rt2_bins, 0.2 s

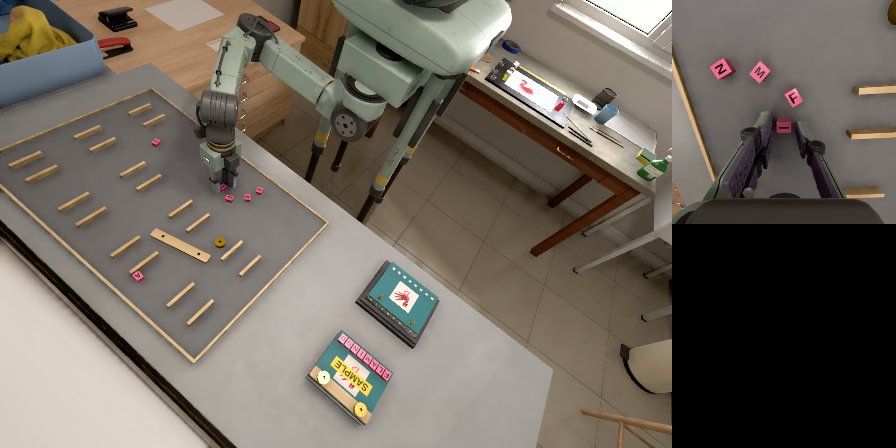R 579 -160 814, -1 0 -100, 100 -6 -1, 30. Base. Camera 990 278 1554, -58 -14 -80, -56 79 26

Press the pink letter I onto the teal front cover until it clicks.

0 128 128 125 128 128 128 192 128 128 128
